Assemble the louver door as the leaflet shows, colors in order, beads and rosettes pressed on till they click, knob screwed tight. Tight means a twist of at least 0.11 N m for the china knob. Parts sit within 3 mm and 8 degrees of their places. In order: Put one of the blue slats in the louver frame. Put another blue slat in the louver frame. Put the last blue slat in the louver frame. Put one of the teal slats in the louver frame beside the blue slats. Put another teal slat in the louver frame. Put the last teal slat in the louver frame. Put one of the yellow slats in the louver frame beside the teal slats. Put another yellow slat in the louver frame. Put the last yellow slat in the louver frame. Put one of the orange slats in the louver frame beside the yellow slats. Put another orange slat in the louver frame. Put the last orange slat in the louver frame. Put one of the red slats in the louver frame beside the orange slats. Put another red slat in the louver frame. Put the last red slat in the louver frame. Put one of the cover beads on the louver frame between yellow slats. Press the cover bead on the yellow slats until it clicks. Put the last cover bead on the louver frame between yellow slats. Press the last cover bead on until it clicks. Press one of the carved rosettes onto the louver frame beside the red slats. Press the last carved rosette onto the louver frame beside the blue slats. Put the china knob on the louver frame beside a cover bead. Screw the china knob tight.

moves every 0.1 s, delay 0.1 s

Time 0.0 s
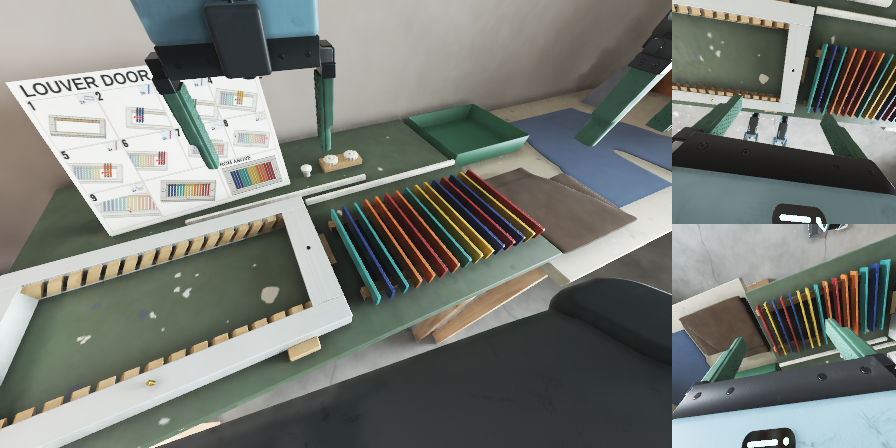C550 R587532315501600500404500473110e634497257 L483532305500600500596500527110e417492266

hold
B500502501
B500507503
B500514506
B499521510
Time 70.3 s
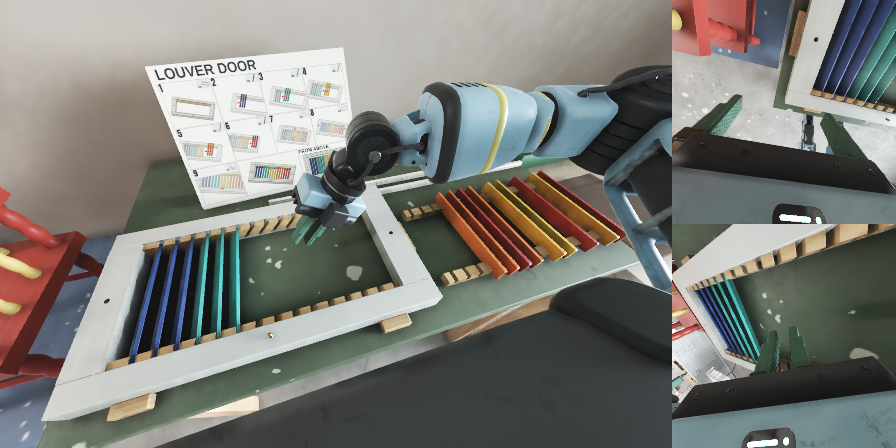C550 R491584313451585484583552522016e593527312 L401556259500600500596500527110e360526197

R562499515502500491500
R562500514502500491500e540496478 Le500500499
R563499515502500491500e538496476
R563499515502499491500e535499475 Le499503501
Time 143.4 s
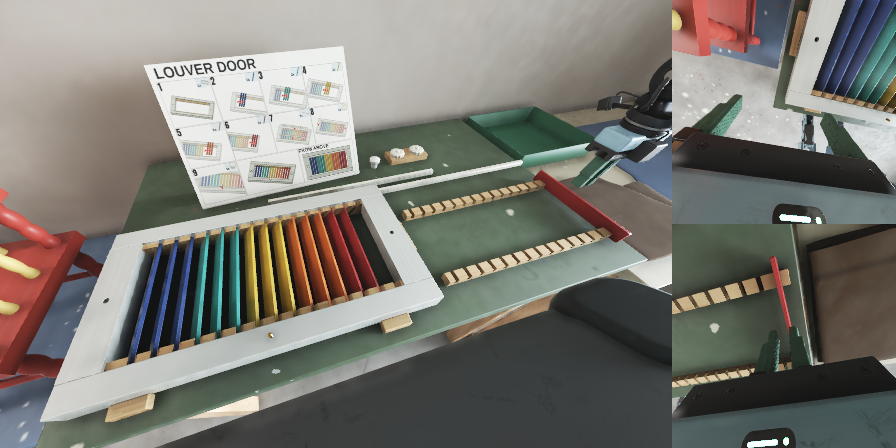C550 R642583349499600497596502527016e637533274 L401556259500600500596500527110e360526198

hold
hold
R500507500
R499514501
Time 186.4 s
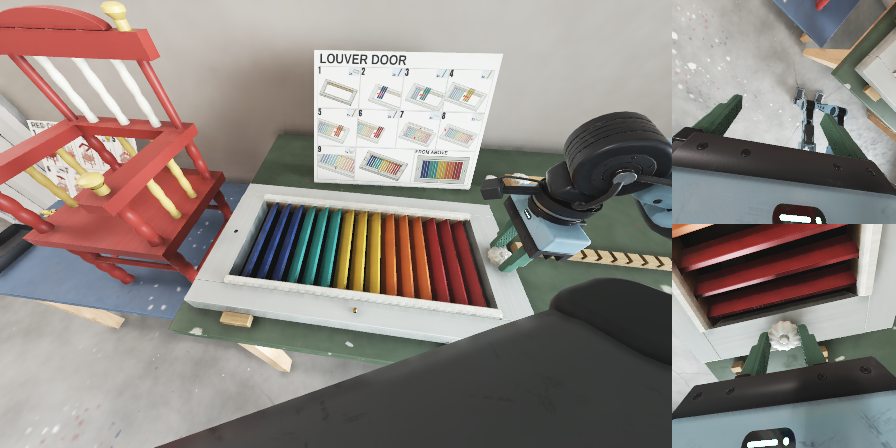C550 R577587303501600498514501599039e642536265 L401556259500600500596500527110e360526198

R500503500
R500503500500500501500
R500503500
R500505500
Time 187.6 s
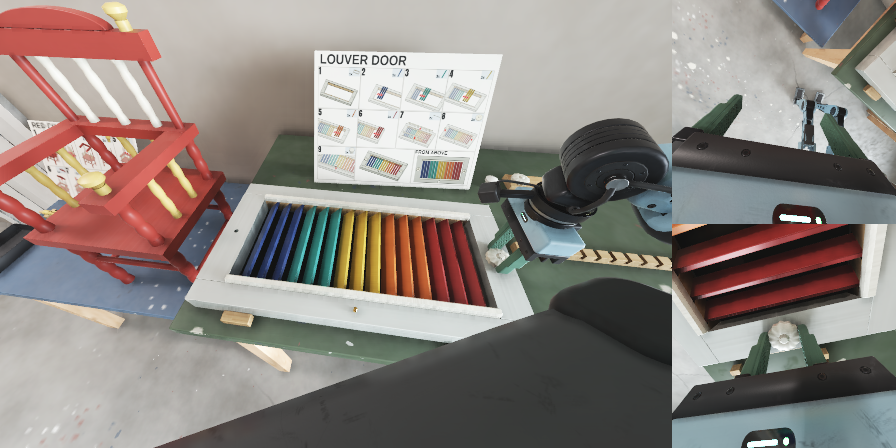C550 R577588303501600499514501599039e642536265 L401556259500600500596500527110e360526198

R501501501500500500500
hold
hold
hold
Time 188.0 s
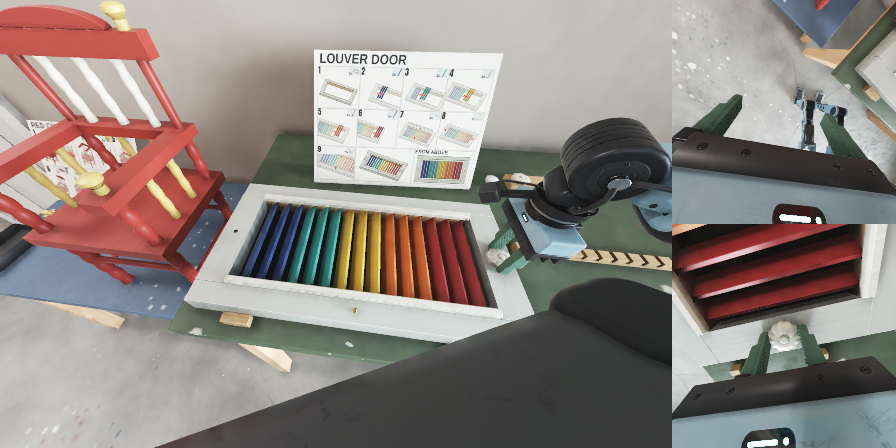C550 R577588303501600499514501599039e642536265 L401556259500600500596500527110e360526198

hold
hold
R500501501500500500513
hold
hold
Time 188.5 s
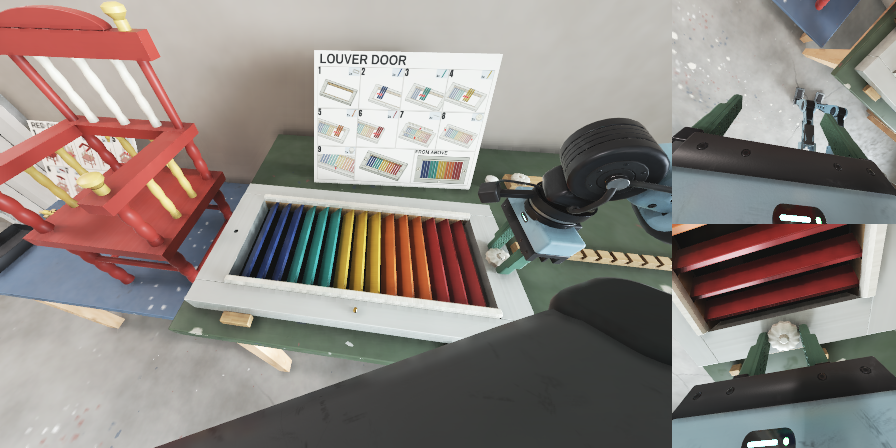C550 R577588303501600499514501599052e642536265 L401556259500600500596500527110e360526198

R500500500
R500498499
R500487499
R502477503
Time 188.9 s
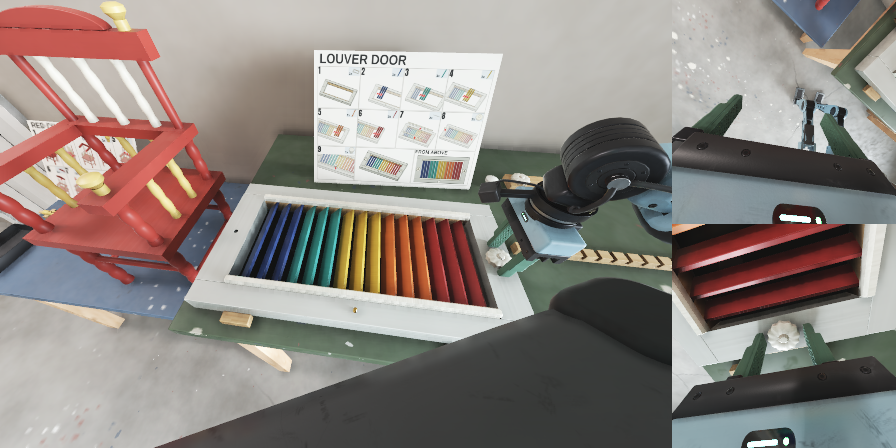C550 R577586303501600499514501599052e642536265 L401556259500600500596500527110e360526198

R514479518
R526487534
R534494544
R537498549501500500500
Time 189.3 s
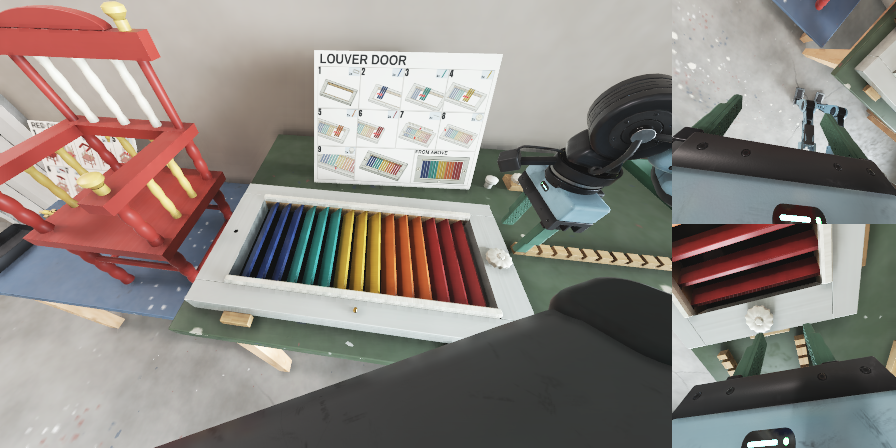C550 R587580316501600499514501599052e642535265 L401556259500600500596500527110e360526198

R539499551
R539500551
R539500551
R538499551
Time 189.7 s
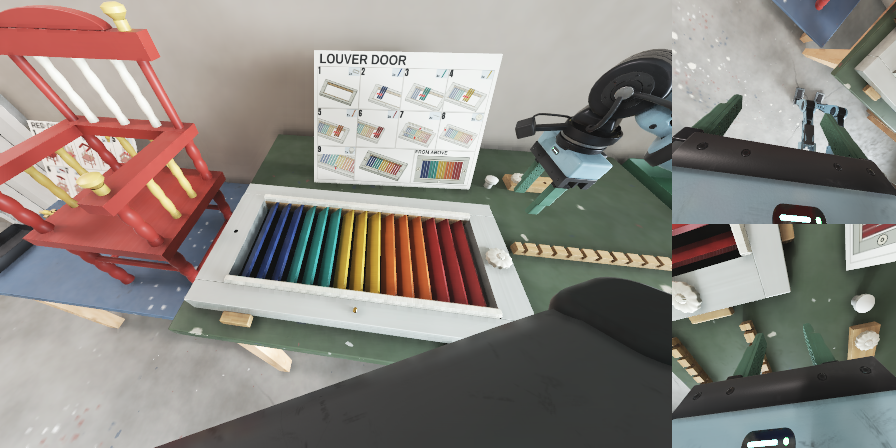C550 R604579338500600499514501599052e639536272 L401556259500600500596500527110e360526198

R538500551502500499500e487497526
R538501550e483495528
R536502548
R531507541
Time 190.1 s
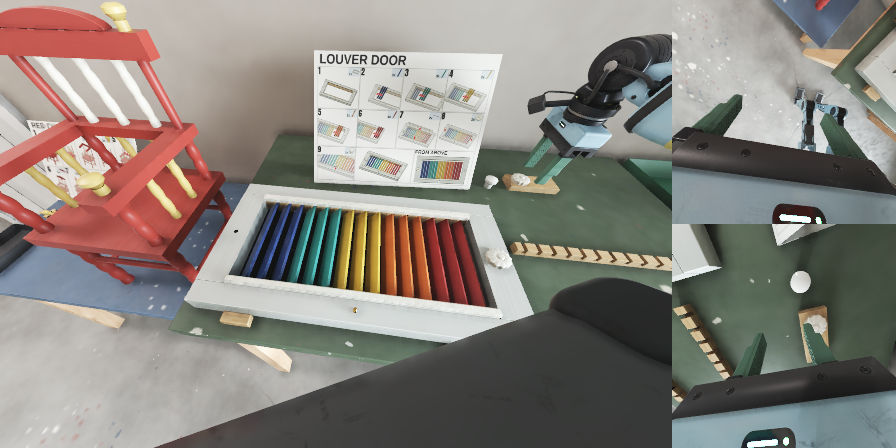C550 R620580359499600500514500599052e631534284 L401556259500600500596500527110e360526198

R520514527
R509519512
R503513504
hold
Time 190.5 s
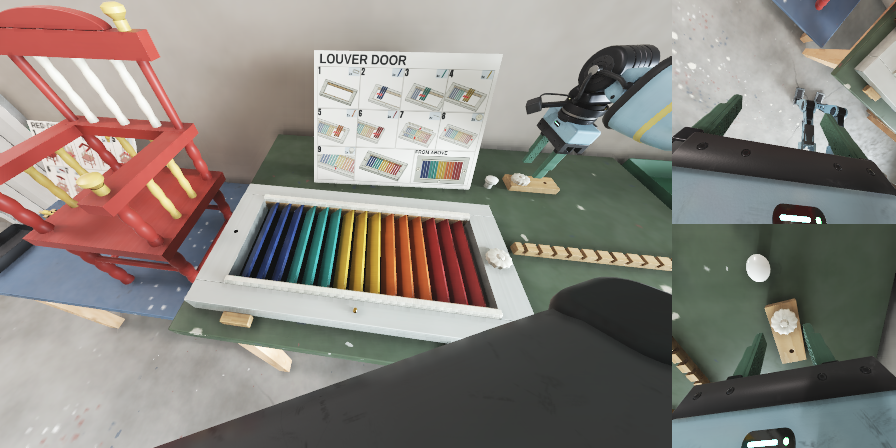C550 R625586367500600500514500599052e627536290 L401556259500600500596500527110e360526198

hold
hold
R498509501499500500500
R496518501498500500500
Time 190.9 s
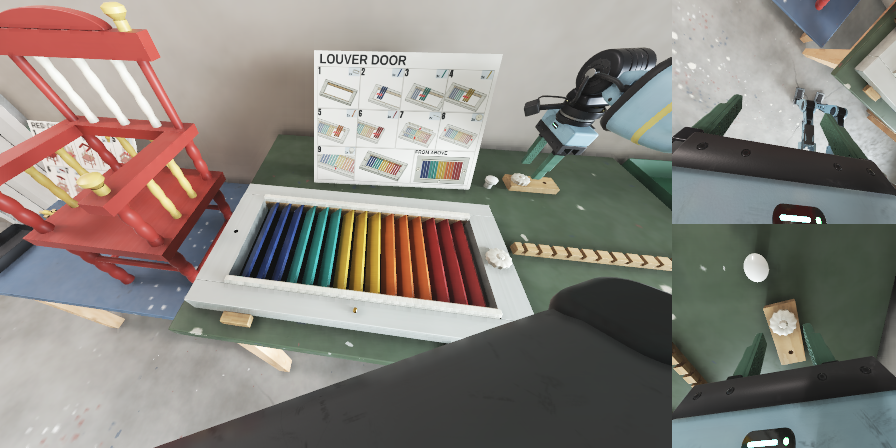C550 R625588367500600500514500599052e626536290 L401556259500600500596500527110e360526198

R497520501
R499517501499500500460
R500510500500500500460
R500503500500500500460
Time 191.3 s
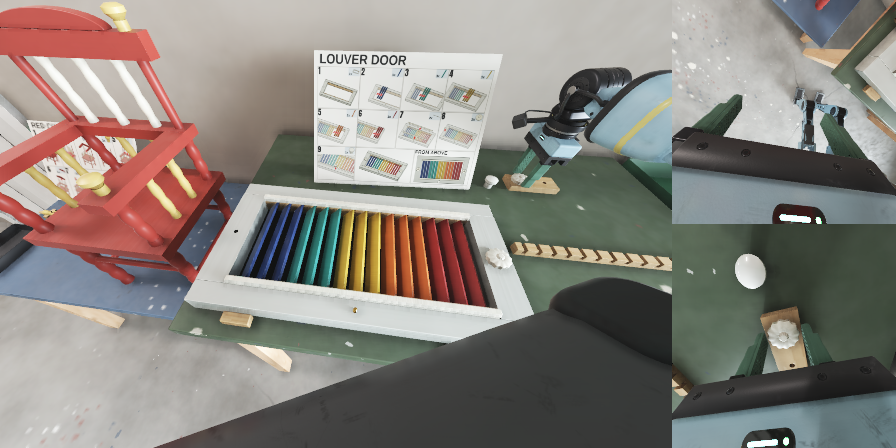C550 R624595367500600498514502599040e625538291 L401556259500600500596500527110e360526198

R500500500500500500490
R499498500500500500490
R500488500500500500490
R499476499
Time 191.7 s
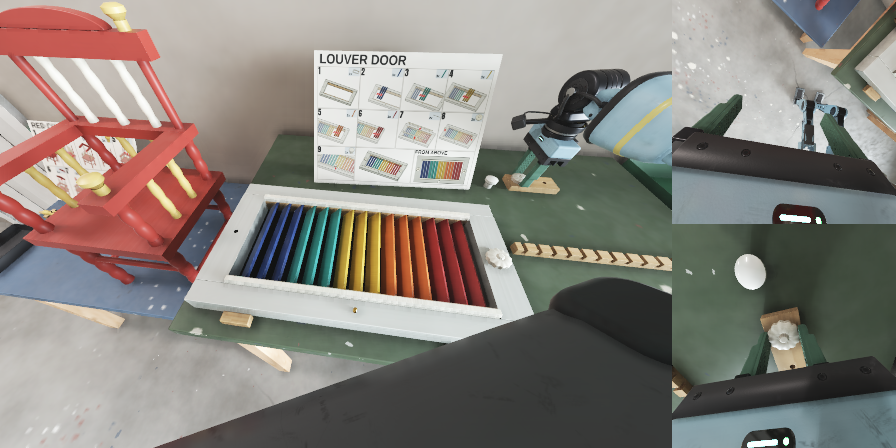C550 R624592367500600498514502599040e626538291 L401556259500600500596500527110e360526198

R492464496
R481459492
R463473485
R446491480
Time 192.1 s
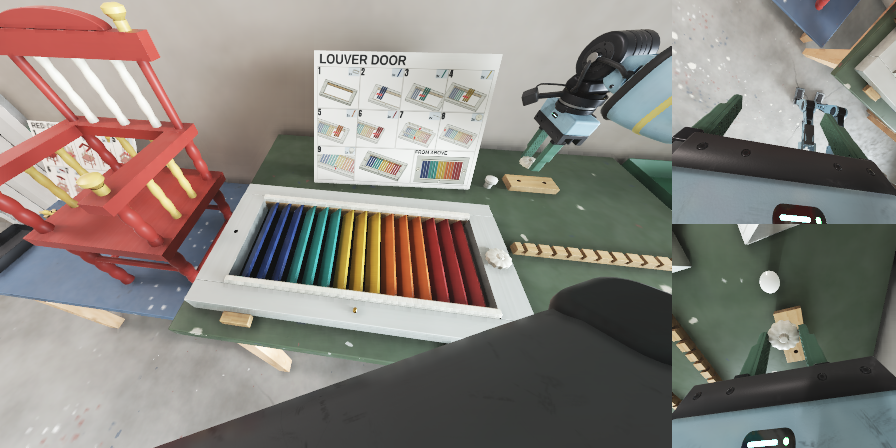C550 R615578364501600499514501599039e627534289 L401556259500600500596500527110e360526198

R438500479500500501500e503498497
R436501481
R436500482
R435501483
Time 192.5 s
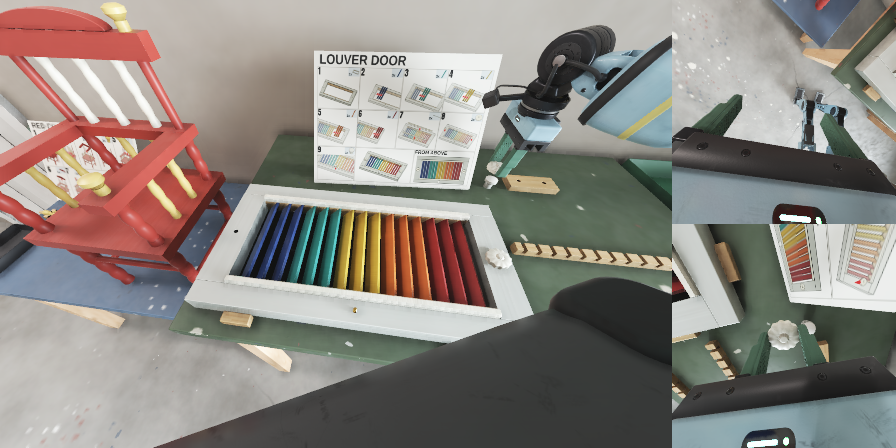C550 R591578356501600500514500599039e627534289 L401556259500600500596500527110e360526198

R435501483
R435501483e478497521
R437500484500500501500e476496521
R436500483e471496523
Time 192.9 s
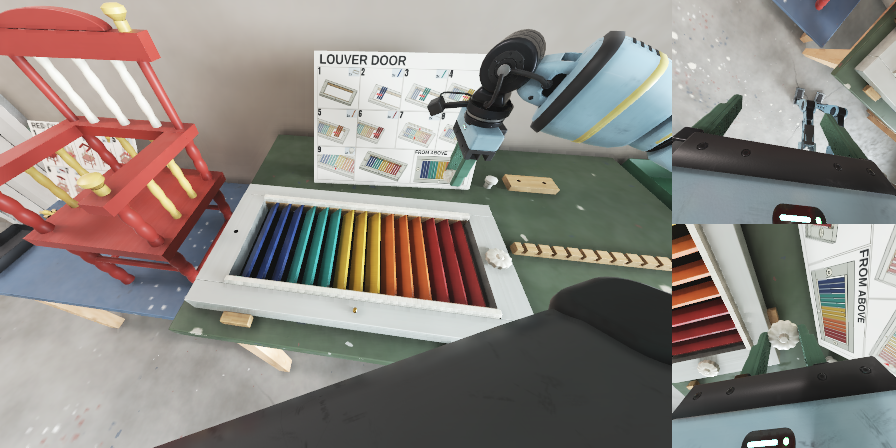C550 R563578349501600499514501599039e620534297 L401556259500600500596500527110e360526198

R435500483
R436499484
R436500483
R436500483
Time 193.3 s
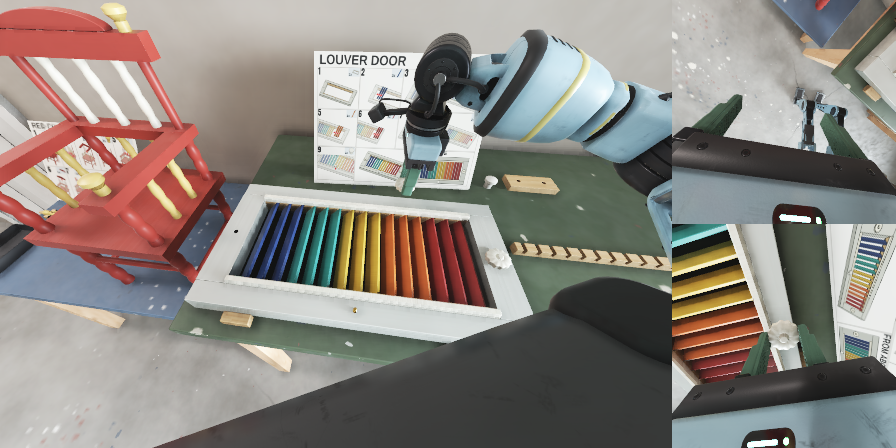C550 R532578341500600499514501599039e600533310 L401557259500600500596500527110e360526198

R437500483e453495518
R437500483
R437500483501500501500
R437500483
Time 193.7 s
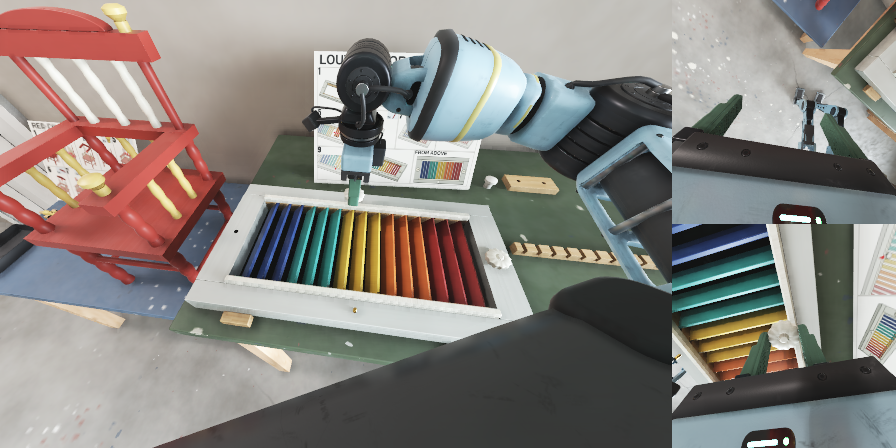C550 R504578334500600500514500599039e578531317 L401557259500600500596500527110e360526198

R437500484
R437500484
R437500483501500500500
R438500483
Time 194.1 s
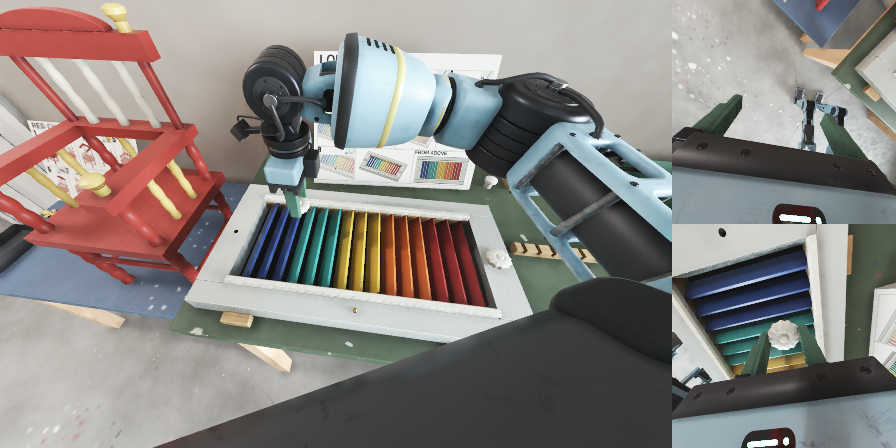C550 R475578326500600500514500599039e551531317 L401557259500600500596500527110e360526198

R441503485
R447507487
R466514492
R485519497501500501500
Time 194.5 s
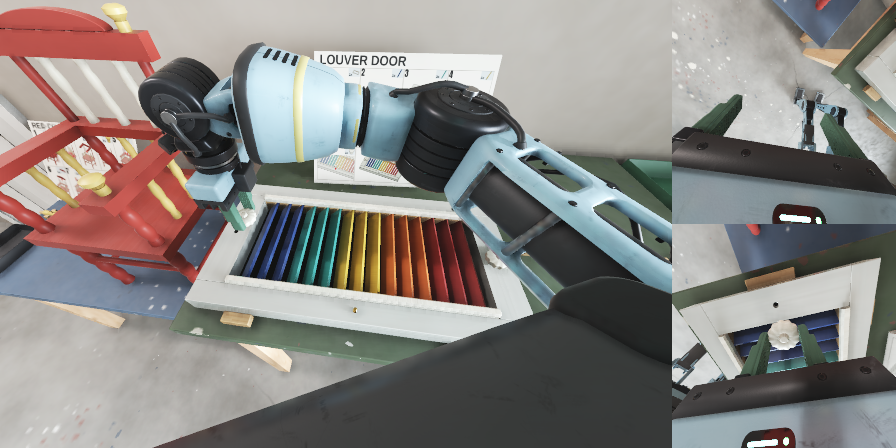C550 R454581321501600500514500599039e529532311 L401557259500600500596500527110e360526198

R497513500
hold
R501500501
hold
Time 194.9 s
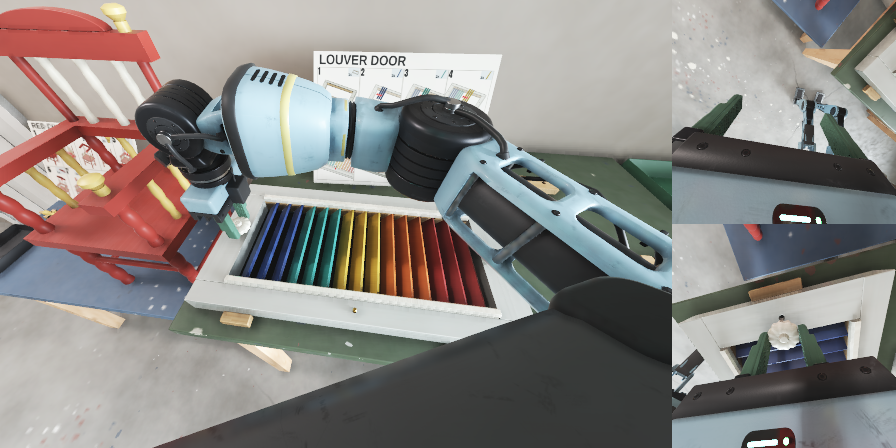C550 R453585321500600501515499599039e529533310 L401557259500600500596500527110e360526198

hold
R498501501
R496501501
R495502501499500499500
R495502502
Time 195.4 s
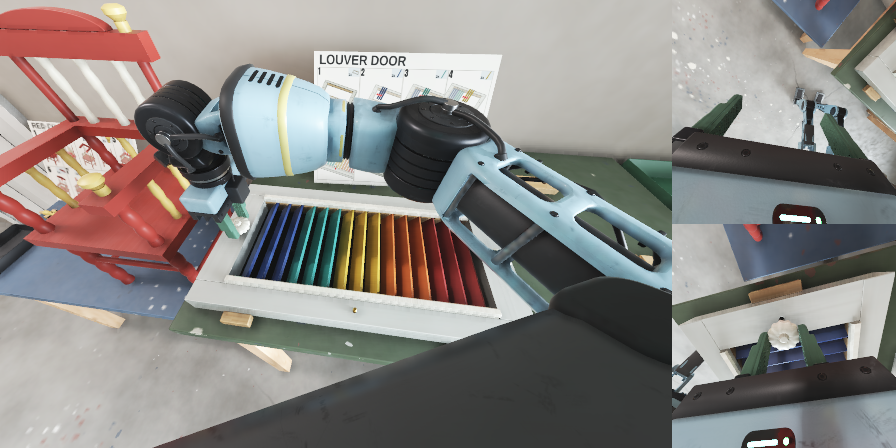C550 R452585321500600501515499599039e527534309 L401557259500600500596500527110e360526198

R495502501
R495501501499500500500
R495501502
R496502501
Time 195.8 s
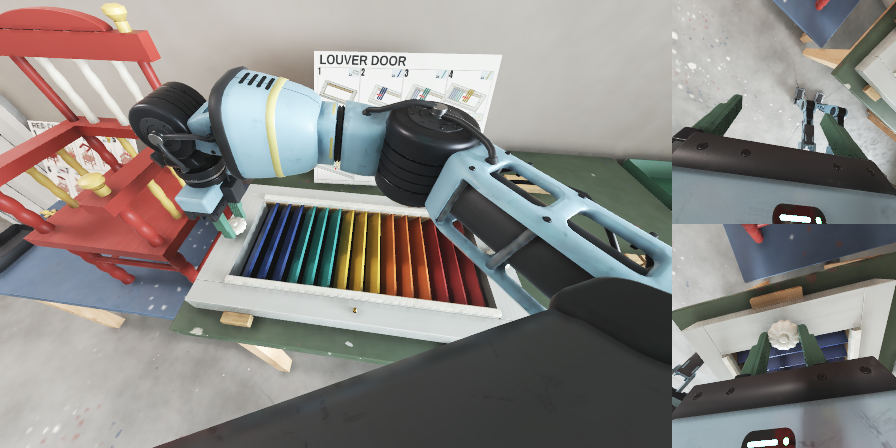C550 R449586322501600499515501599039e524534308 L401557259500600500596500527110e360526198

R498504500
R499505501
R500506501
R500506500
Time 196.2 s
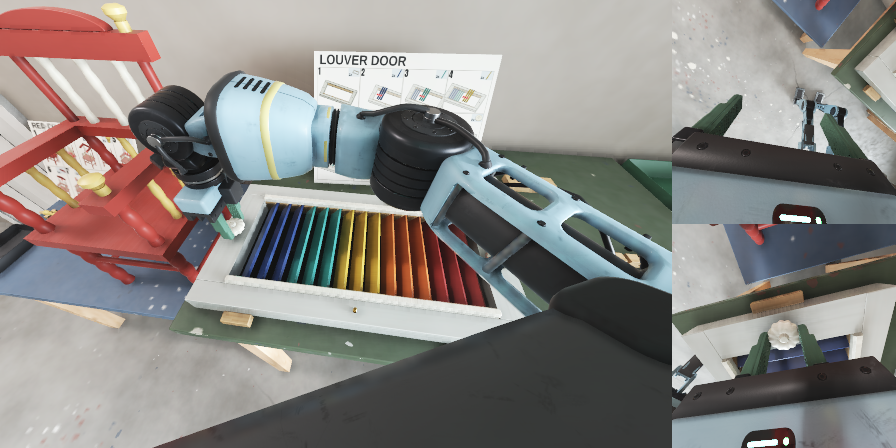C550 R448587322501600499515501599039e523535308 L401557259500600500596500527110e360526198

R500509500
R500511500499500499500
R500512500
R499501501500500500500
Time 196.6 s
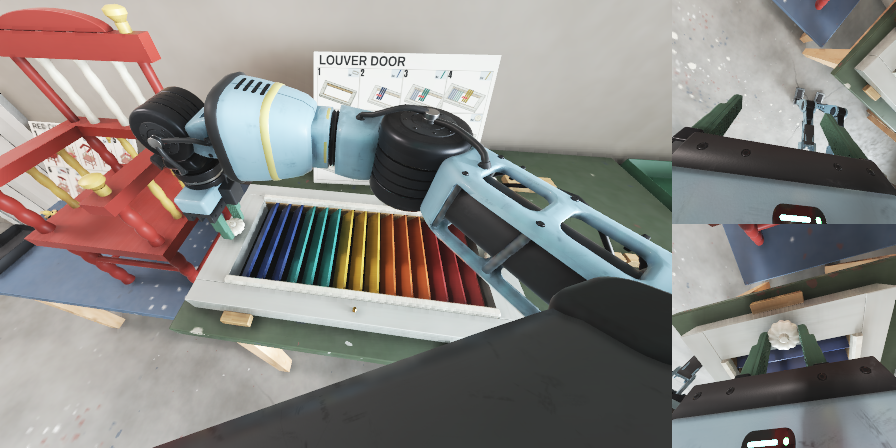C550 R448587322501600499515501599039e523535308 L401557259500600500596500527110e360527198

R500501501
hold
hold
hold
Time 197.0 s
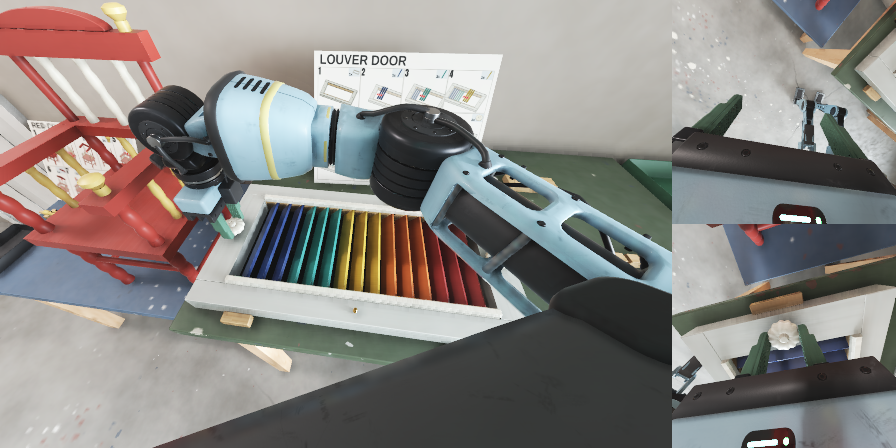C550 R448587322500600499515501599039e523535308 L401557259500600500596500527110e360526198

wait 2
R501502499499500499500
R501503499
R500504500
R500505500
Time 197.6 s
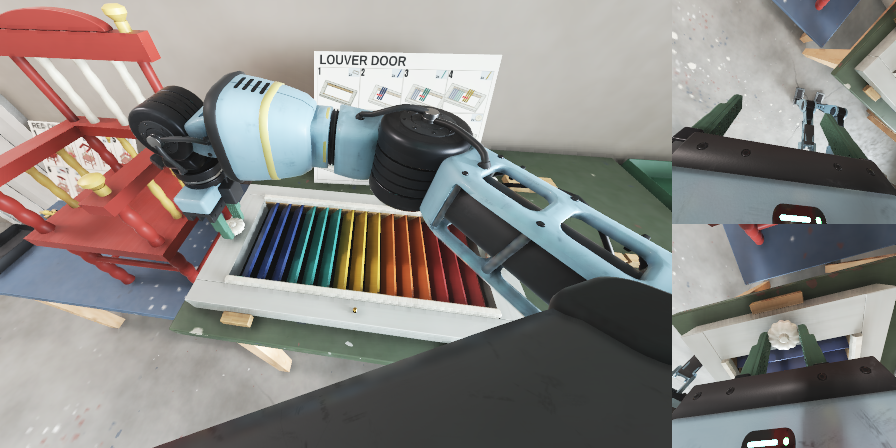C550 R448587322501600499515501599039e523535308 L401557259500600500596500527110e360526198

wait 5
R500506500
hold
R501505500
R500504500
R500504499
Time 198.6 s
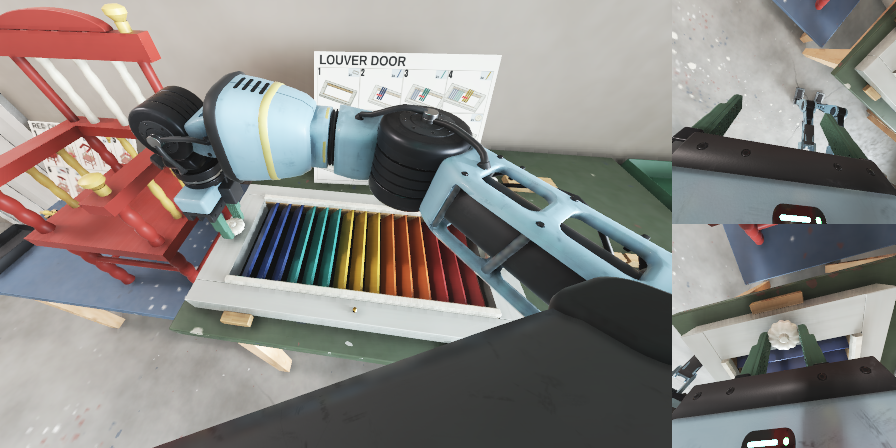C550 R448587322501600499515501599039e523535308 L401557259500600500596500527110e360526198

hold
R499503500
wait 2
R500503501
R500504501
hold
R501503501
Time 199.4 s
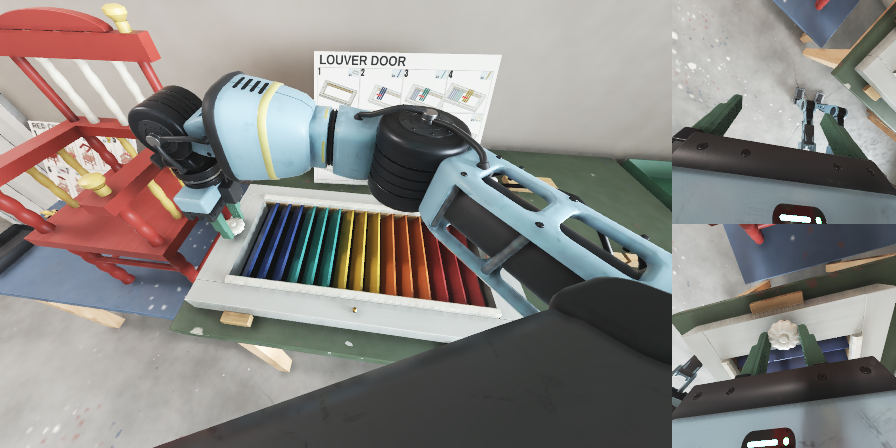C550 R448587322501600498515501599039e523535307 L401557259500600500596500527110e360526198

R502503501
R502504500
hold
R502504499
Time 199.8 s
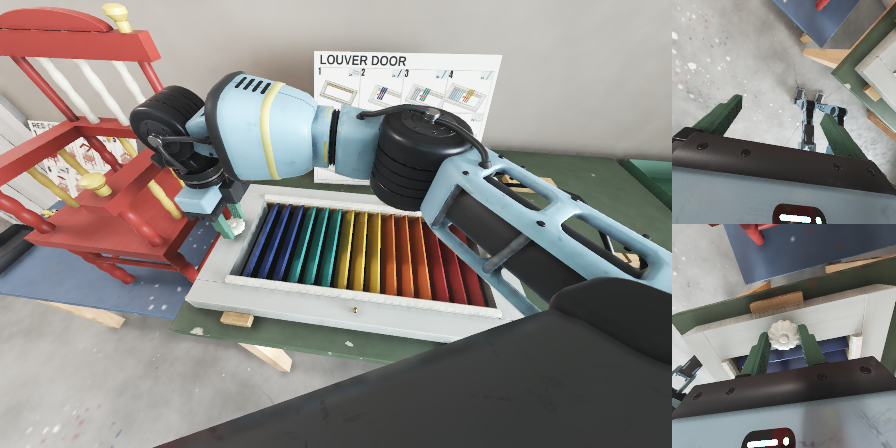C550 R449587322500600499514501599039e523535308 L401557259500600500596500527110e360526198

R502503498
R501504498
R500503499
R498503499
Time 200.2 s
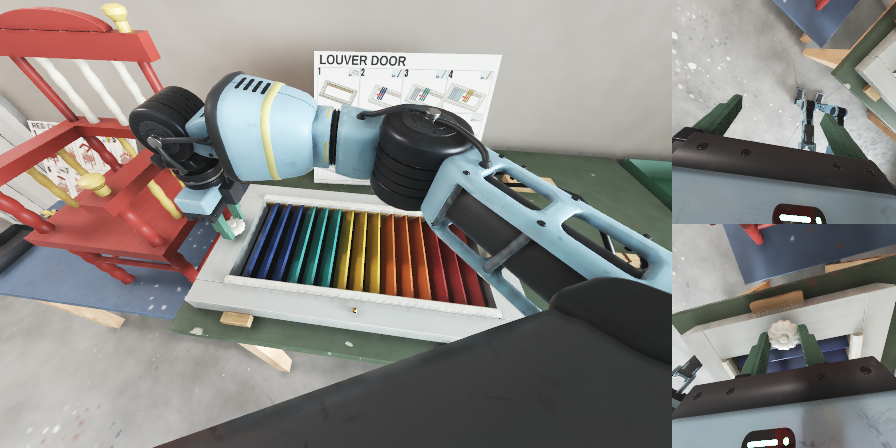C550 R449587322501600499515501599039e523535308 L401557259500600500596500527110e360526198

hold
R497504499
R498503500
R499503500
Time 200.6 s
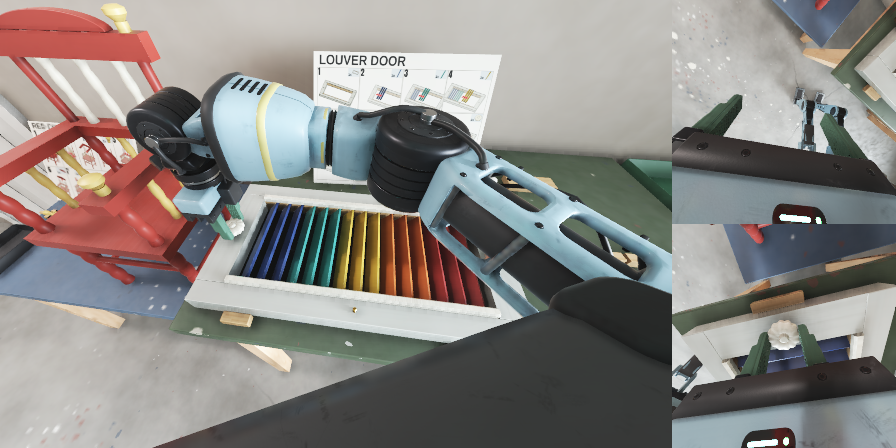C550 R448587322502600498515501599039e522535307 L401556259500600500596500527110e360526198

R500503500
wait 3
R500504500
R500505500
hold
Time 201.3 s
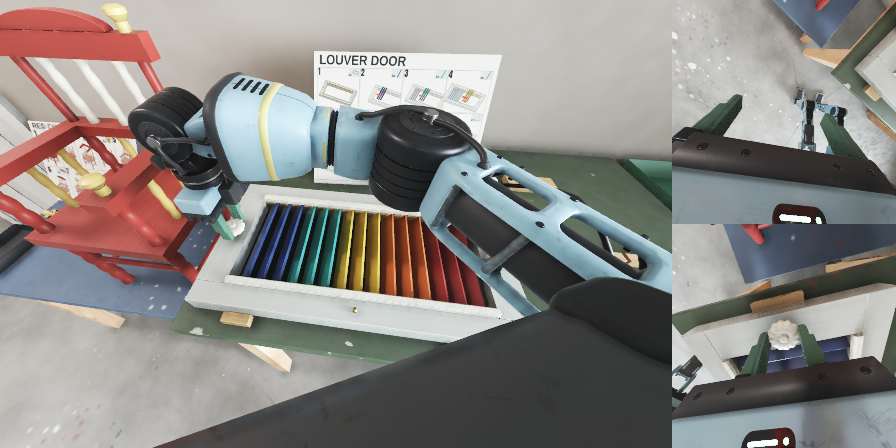C550 R448588322501600499515501599039e523535308 L401557259500600500596500527110e360526198

R500506500
R500507500
R500508500
R500509500
R500510500
R500512500
hold
R500513500
R501514500
hold
R500511501
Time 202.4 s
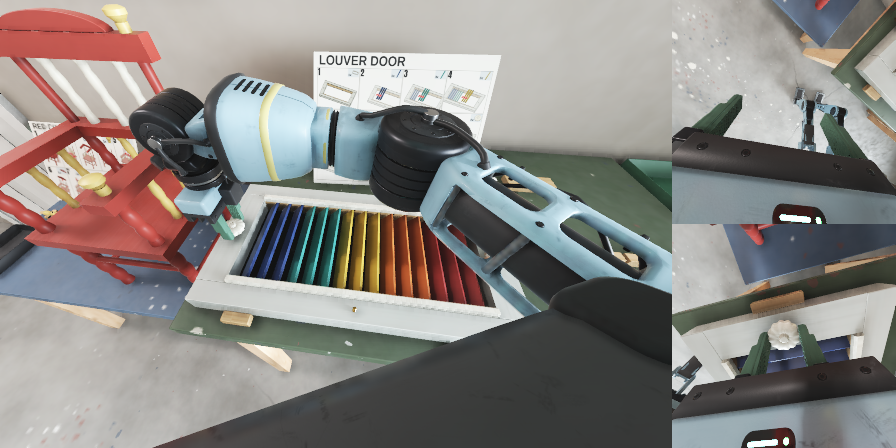C550 R449589322501600499514501599039e523536308 L401557259500600500596500527110e360527198

R500502501
hold
R500503500
R500504500500500500500
R500505500499500500500
R500506500
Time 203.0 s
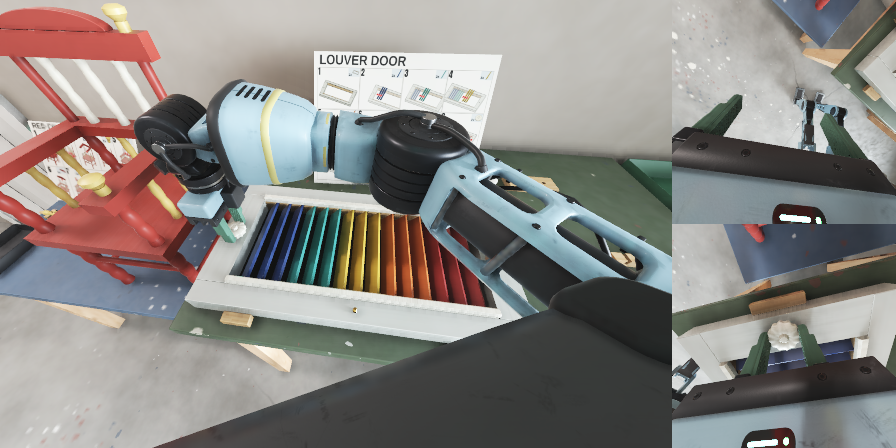C550 R449590321501600498514502599039e523536308 L401557259500600500596500527110e360526198

R501507500
R501509500
R501509500499500499500
R501510500
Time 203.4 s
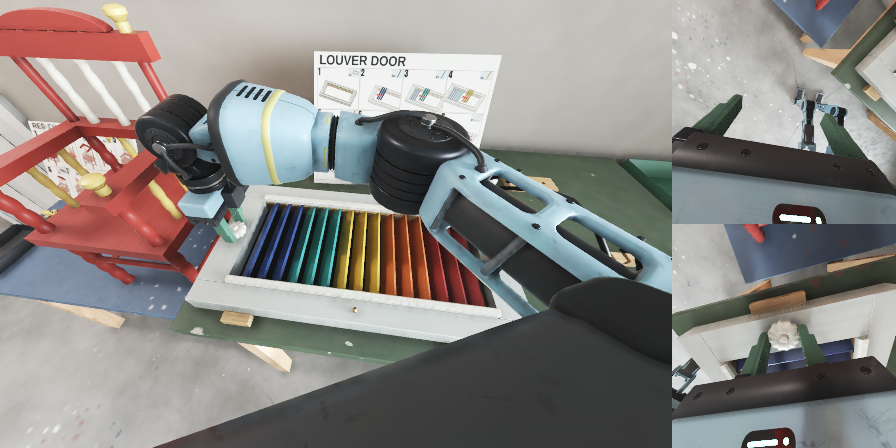C550 R449590322501600497514502599039e523536308 L401557259500600500596500527110e360526198

R501511500
R501513500
R500501501500500500500
hold
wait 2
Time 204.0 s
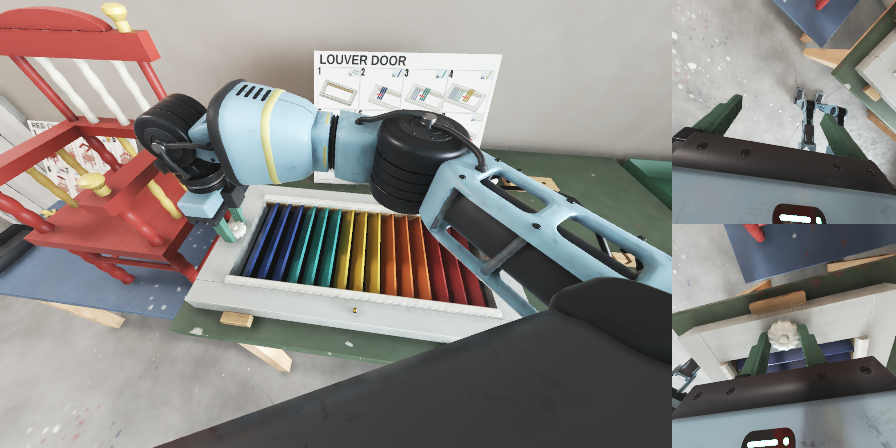C550 R449590321501600497514502599039e523536308 L401557259500600500596500527110e360526198

hold
hold
R500501501500500500513
hold
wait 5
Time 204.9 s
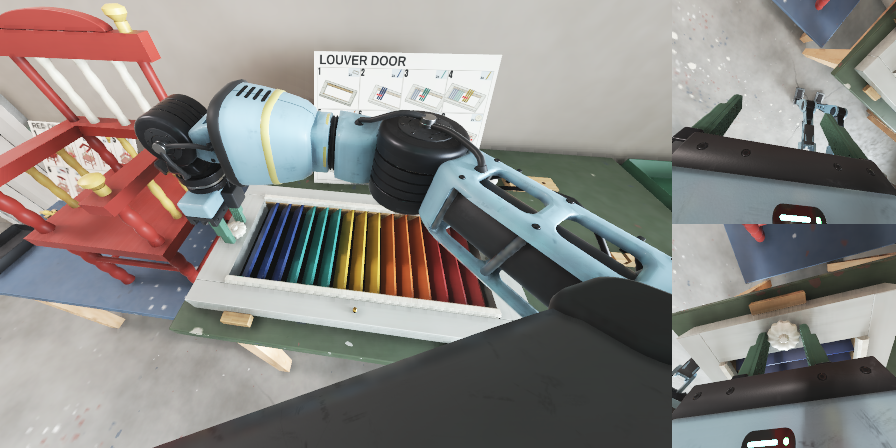C550 R449590321501600498514502599052e523536308 L401557259500600500596500527110e360526198

hold
R500498501
R500487500
R503476500500500500494
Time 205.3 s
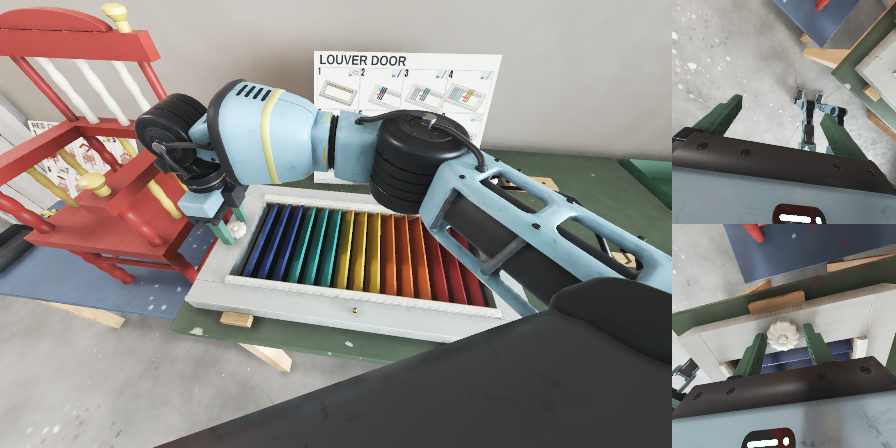C550 R449588322501600498515502599052e523535307 L401557259500600500596500527110e360526197

R521478505500499500500
R542487511
R555494514499499500500
R560498515499498500500
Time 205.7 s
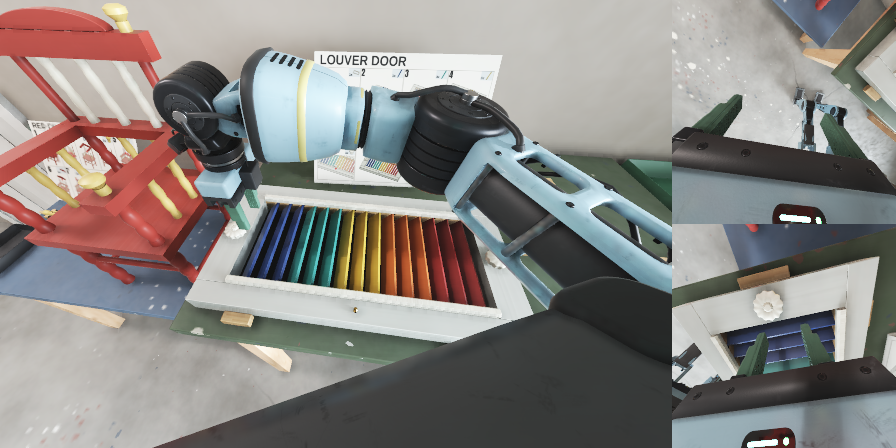C550 R461581325501600498513502599046e533532312 L401557259500600500596500527110e360526198

R562501515500498500500
R563501515500498500500
R563501515500498499500
R563501515499498499500
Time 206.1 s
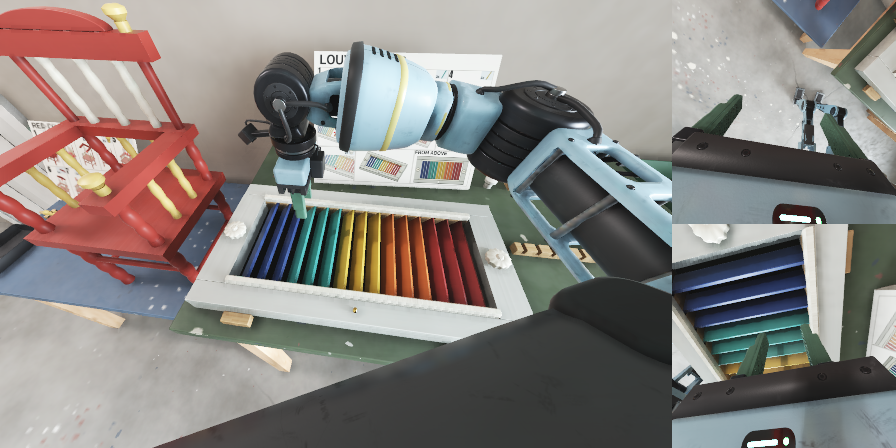C550 R488581331500600499510501599046e559533318 L401557259500600500596500527110e360526198

R562500515499498500500
R562500516500498500500
R562501515500498500500
R562501515500498499500e550498483
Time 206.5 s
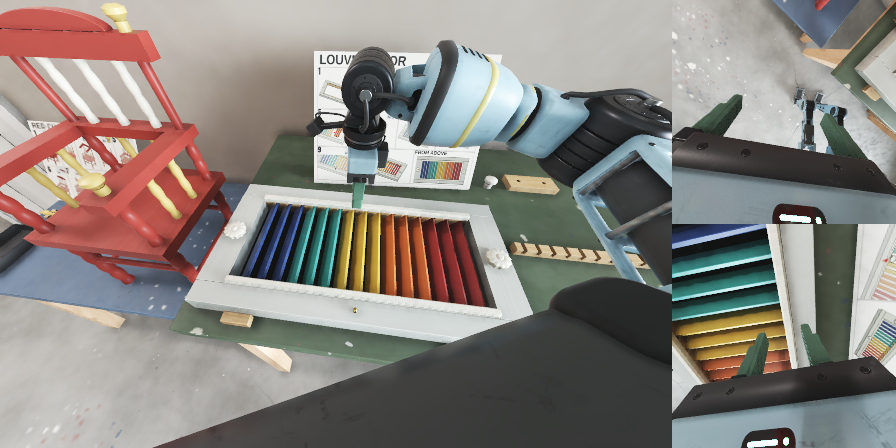C550 R519581339500600499507501600046e590535314 L401557259500600500596500527110e360526198

R562500515500498499500
R561500515500498500500
R562501515500498500500
R562500516500498499500
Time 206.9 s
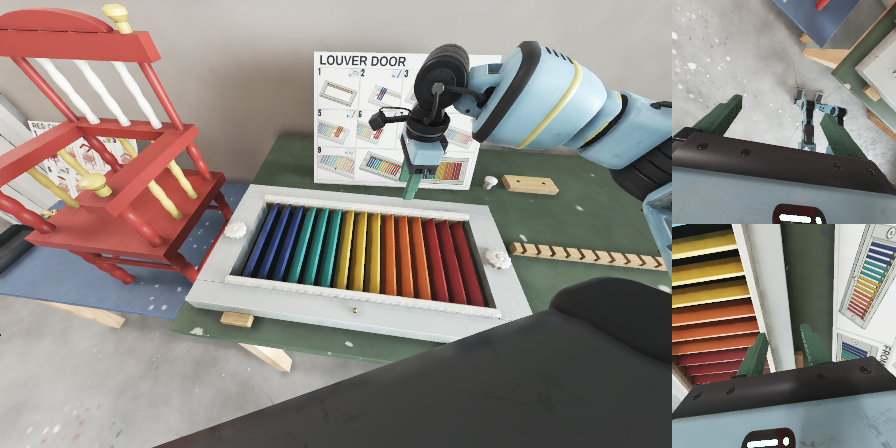C550 R546581345500600499504501600046e610535305 L401557259500600500596500527110e360527198

R562500516500498499500
R561500516
R562500515501498500500
R562500515
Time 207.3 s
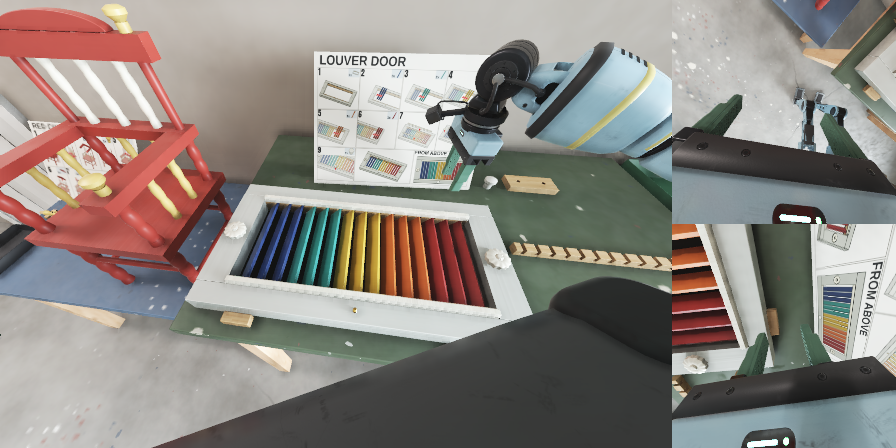C550 R574581352500600499501501600046e623536294 L401557259500600500596500527110e360527198

R562500516500498500500
R560501517500498499500e511497488
R552504524501498499500e502498498
R540508530e492500510
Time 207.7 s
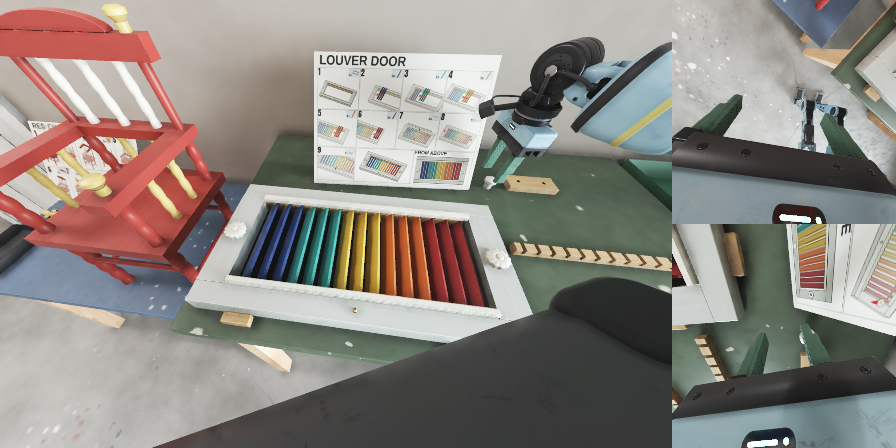C550 R597581358500600499498501600046e627536289 L401557259500600500596500527110e360526198

R522515522
R507519509
R500513502
hold
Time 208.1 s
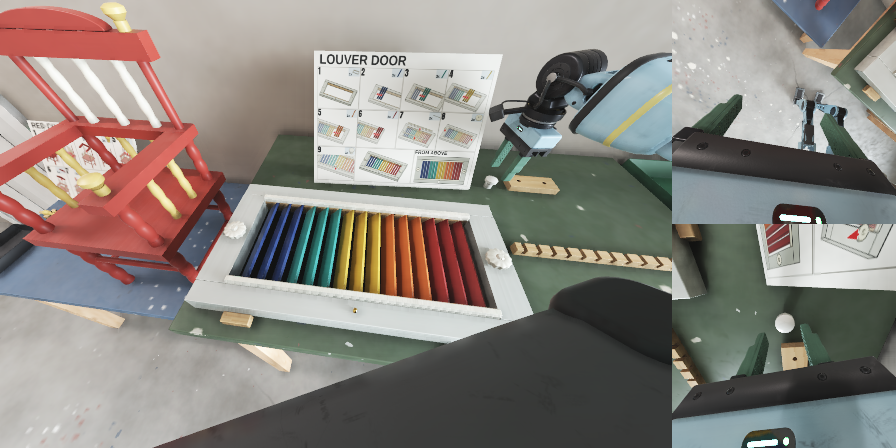C550 R605588365500600499498501600046e625537292 L401556259500600500596500527110e360526198

hold
R499500500
hold
hold
R498507501499499500500
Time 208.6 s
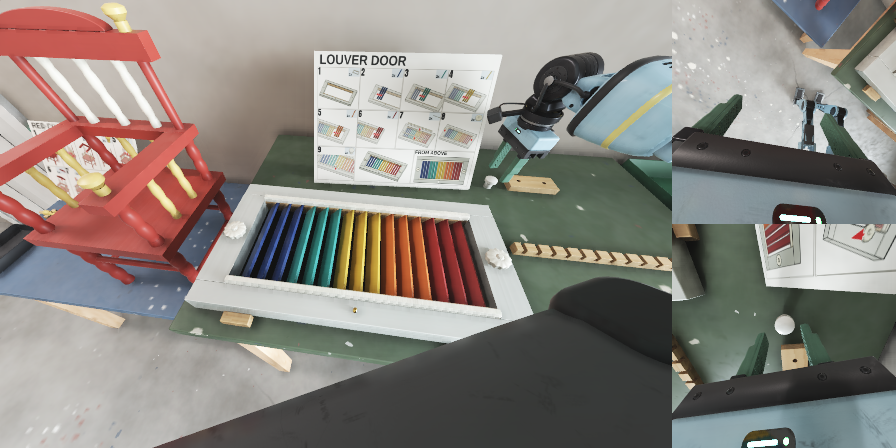C550 R605588365500600500498500600046e625537292 L401557259500600500596500527110e360526198

R496515502498499499500
R496517502
R498514501500500500460
R500508500500500500460
